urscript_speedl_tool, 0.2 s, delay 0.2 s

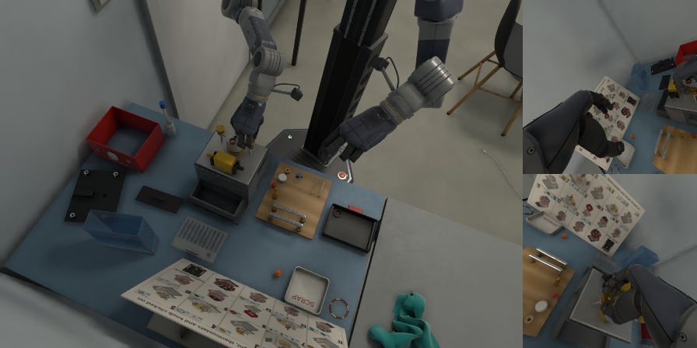R 0 846 575, 0 100 0, -49 0 -87, 16, tips 15 31 124, 25 61 125, 6 64 125, -10 43 56, -22 41 51. L 197 655 416, -23 97 -12, 85 26 45, 64, tips 15 -7 125, 24 -86 126, 7 -86 126, -10 -41 66, -21 -39 59. Base. Camera 1068, 3 88 48, 100 -4 0

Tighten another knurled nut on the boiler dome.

speedl(in_tool([0.000, 0.000, 0.000, 0.00, 0.00, 0.00]), a=5) # right
rq_move(251) # right
set_thumb([0.000, 0.000, 0.000]) # right
set_index([0.000, 0.000, 0.000]) # right
set_middle([0.000, 0.000, 0.000]) # right
set_ring([0.000, 0.000, 0.000]) # right
set_little([0.000, 0.000, 0.000]) # right
speedl(in_tool([0.000, 0.000, 0.000, 0.00, 0.00, 0.00]), a=5) # left
rq_move(84) # left
set_thumb([0.000, 0.000, 0.000]) # left
set_index([0.000, 0.000, 0.000]) # left
set_middle([0.000, 0.000, 0.000]) # left
set_ring([0.000, 0.000, 0.000]) # left
set_little([0.000, 0.000, 0.000]) # left
set_base([0.000, 0.000, 0.00])
